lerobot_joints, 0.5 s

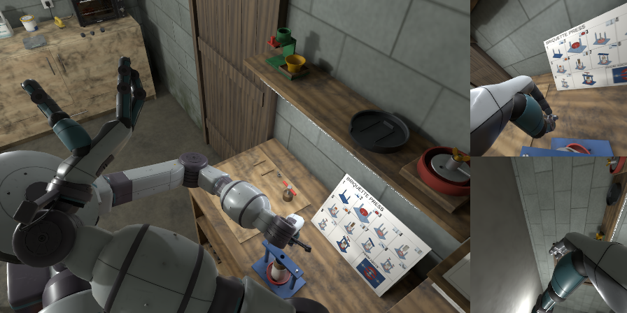R joints 124 31 -23 140 -128 83 6, 231 -13 1047, 1 80 60, 100 2 -5, 119, tips 21 -14 152, 30 130 154, 6 130 155. L joints 82 14 -78 94 33 -108 105, 724 -78 198, 4 -3 -100, -80 -59 -1, 2, tips 21 -42 153, 24 -73 155, 9 -55 79. Torso joints 540. Base. Camera 248 -516 1331, 31 61 -73, 89 -46 -1
{"right_j1.pos": 123.6, "right_j2.pos": 31.0, "right_j3.pos": -22.8, "right_j4.pos": 140.4, "right_j5.pos": -128.1, "right_j6.pos": 82.6, "right_j7.pos": 6.3, "right_grip.pos": 100, "right_thumb_x.pos": 21.3, "right_thumb_y.pos": -13.6, "right_thumb_z.pos": 151.9, "right_index_x.pos": 29.9, "right_index_y.pos": 129.6, "right_index_z.pos": 153.6, "right_middle_x.pos": 5.7, "right_middle_y.pos": 130.3, "right_middle_z.pos": 154.5, "left_j1.pos": 82.3, "left_j2.pos": 14.2, "left_j3.pos": -77.9, "left_j4.pos": 93.7, "left_j5.pos": 32.6, "left_j6.pos": -107.7, "left_j7.pos": 104.8, "left_grip.pos": 2, "left_thumb_x.pos": 21.3, "left_thumb_y.pos": -41.5, "left_thumb_z.pos": 153.1, "left_index_x.pos": 24.4, "left_index_y.pos": -73.4, "left_index_z.pos": 155.0, "left_middle_x.pos": 8.7, "left_middle_y.pos": -55.3, "left_middle_z.pos": 79.2, "t1.pos": 540.5, "forward.pos": 0.0, "left.pos": 0.0, "turn_left.pos": 0.0}

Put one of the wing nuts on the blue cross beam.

{"right_j1.pos": 123.5, "right_j2.pos": 30.9, "right_j3.pos": -22.8, "right_j4.pos": 140.4, "right_j5.pos": -128.2, "right_j6.pos": 82.6, "right_j7.pos": 6.3, "right_grip.pos": 100, "right_thumb_x.pos": 21.2, "right_thumb_y.pos": -13.5, "right_thumb_z.pos": 151.9, "right_index_x.pos": 30.0, "right_index_y.pos": 129.5, "right_index_z.pos": 153.6, "right_middle_x.pos": 5.7, "right_middle_y.pos": 130.2, "right_middle_z.pos": 154.5, "left_j1.pos": 91.7, "left_j2.pos": 7.3, "left_j3.pos": -86.6, "left_j4.pos": 95.0, "left_j5.pos": 42.5, "left_j6.pos": -104.7, "left_j7.pos": 109.1, "left_grip.pos": 0, "left_thumb_x.pos": 23.3, "left_thumb_y.pos": -52.5, "left_thumb_z.pos": 150.1, "left_index_x.pos": 26.0, "left_index_y.pos": -62.1, "left_index_z.pos": 151.5, "left_middle_x.pos": 8.7, "left_middle_y.pos": -55.3, "left_middle_z.pos": 79.0, "t1.pos": 540.5, "forward.pos": 0.0, "left.pos": 0.1, "turn_left.pos": 0.0}
